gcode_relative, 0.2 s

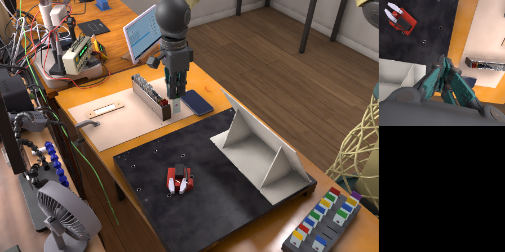R 681 -472 223, 0 1 -100, -24 -97 -1, 0. Base. Camera 1157 195 824, -46 -59 -67, -78 62 -1

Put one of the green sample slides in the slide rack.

G91 G1 X-11.8 Y-44.9 Z-0.1 A-0.2 B-0.3 C4.5 S0.0
